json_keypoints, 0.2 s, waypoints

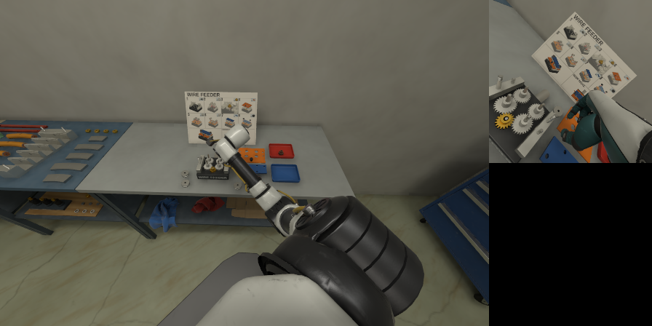R 523 -410 126, 8 -7 -99, 86 -50 10, 11, tips 15 28 124, 15 66 126, 6 43 71, -10 40 64, -21 39 57. Base. Head -43 47. Camera 51 -59 675, 50 -46 -73, -68 -74 0
{"arm": {"points": [514.0, -402.1, 245.7, 509.6, -402.2, 124.7, 536.5, -418.0, 127.8], "thumb": [15.1, 28.3, 124.2], "index": [15.1, 65.8, 125.7], "middle": [6.2, 43.5, 71.0], "ring": [-9.7, 40.5, 63.8], "little": [-21.4, 39.5, 57.4]}, "base": [0.0, 0.0, 0.000], "head": [-0.744, 0.820]}

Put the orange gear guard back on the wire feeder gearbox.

{"arm": {"points": [478.2, -490.8, 189.0, 484.3, -496.6, 68.3, 506.2, -516.9, 74.2], "thumb": [15.0, 28.1, 124.2], "index": [14.8, 64.5, 125.6], "middle": [6.4, 43.6, 73.9], "ring": [-9.7, 40.2, 65.1], "little": [-21.4, 39.5, 59.4]}, "base": [-0.5, -0.4, 0.000], "head": [-0.739, 0.818]}
